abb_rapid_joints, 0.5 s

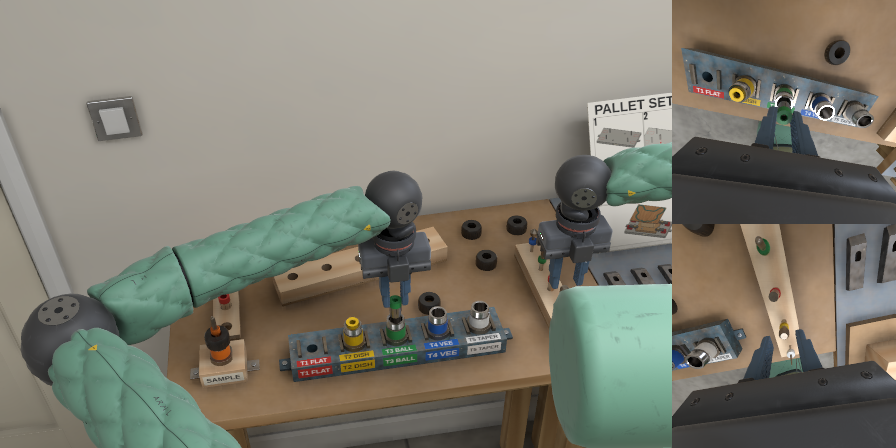R joints 116 61 -124 123 -86 74 -110, 637 -311 108, 0 0 -100, -20 -98 0, 33. L joints 91 30 -91 111 -90 90 -111, 684 -6 134, -1 1 -100, -20 -98 0, 20. Torso joints 616. Base. Camera -167 324 1041, 75 -21 -63, -32 -95 -7
T_ROB_R: MoveAbsJ [116.2,60.5,-124.1,123.2,-85.6,73.7,-109.9], vmax, fine, tool0;
T_ROB_R: g_MoveTo 32.6;
T_ROB_L: MoveAbsJ [91.0,30.1,-90.9,110.8,-89.6,89.5,-110.9], vmax, fine, tool0;
T_ROB_L: g_MoveTo 20.4;
Set_torso [616.1];
Set_base [0.0,0.0,0.0];

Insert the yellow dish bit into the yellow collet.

T_ROB_R: MoveAbsJ [112.3,60.2,-124.4,122.8,-89.0,71.4,-109.1], vmax, fine, tool0;
T_ROB_L: MoveAbsJ [89.1,30.2,-92.1,111.0,-92.3,87.8,-110.7], vmax, fine, tool0;
T_ROB_L: g_MoveTo 0.3;
